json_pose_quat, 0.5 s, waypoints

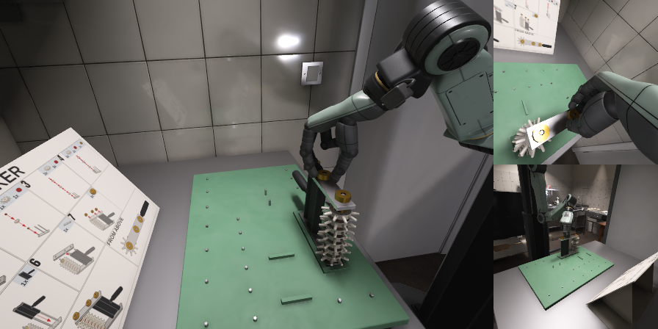R 481 70 190, 0 0 -100, 70 -71 0, 21, tips 19 35 149, 31 74 150, 8 76 150, -13 51 68. Base. Camera 631 481 422, 2 -89 -46, -100 0 -4
{"arm": {"position": [0.481, 0.070, 0.190], "rotation": [0.001, 0.925, 0.380, -0.001], "gripper": 0.021, "thumb": [0.019, 0.035, 0.149], "index": [0.031, 0.074, 0.150], "middle": [0.008, 0.076, 0.150], "ring": [-0.013, 0.051, 0.068]}, "base": [0.000, 0.000, 0.000]}

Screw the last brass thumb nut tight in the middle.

{"arm": {"rotation": [0.003, 0.892, 0.452, -0.003], "gripper": 0.030, "thumb": [0.019, 0.030, 0.149], "index": [0.031, 0.079, 0.150], "middle": [0.008, 0.080, 0.150], "ring": [-0.013, 0.051, 0.067]}}
